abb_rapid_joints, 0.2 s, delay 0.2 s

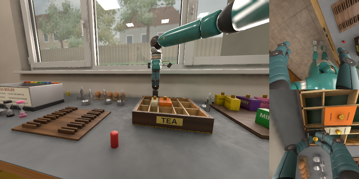R joints 86 100 -68 80 -80 85 62, 480 -567 132, 2 -5 -100, -51 86 -6, 3, tips 0 -10 145, 12 11 146, -12 9 146. L joints 142 58 -76 75 -61 115 -34, 486 145 416, 0 0 -100, 0 -100 0, 126, tips 0 75 145, 12 -74 147, -12 -74 147. Torso joints 416. Base. Head -46 9. Camera 165 -67 205, 69 -71 -16, -72 -70 0
T_ROB_R: MoveAbsJ [85.9,99.6,-67.5,79.7,-79.8,84.8,61.7], vmax, fine, tool0;
T_ROB_R: g_MoveTo 2.9;
T_ROB_R: Set_thumb [0.0,-9.9,145.1];
T_ROB_R: Set_index [11.5,11.0,146.1];
T_ROB_R: Set_middle [-11.5,9.1,146.2];
T_ROB_L: MoveAbsJ [141.6,57.6,-75.6,75.0,-61.5,115.1,-34.0], vmax, fine, tool0;
T_ROB_L: g_MoveTo 126.1;
T_ROB_L: Set_thumb [0.0,75.1,145.4];
T_ROB_L: Set_index [11.5,-74.1,146.5];
T_ROB_L: Set_middle [-11.5,-74.1,146.5];
Set_torso [416.1];
Set_base [0.0,0.0,0.0];
Set_head [-45.9,9.2];

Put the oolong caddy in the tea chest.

T_ROB_R: MoveAbsJ [83.8,95.4,-68.2,71.4,-76.6,85.2,56.2], vmax, fine, tool0;
T_ROB_R: g_MoveTo 0.0;
T_ROB_R: Set_thumb [0.0,-0.3,141.0];
T_ROB_R: Set_index [11.5,2.6,143.1];
T_ROB_R: Set_middle [-11.5,1.5,143.2];
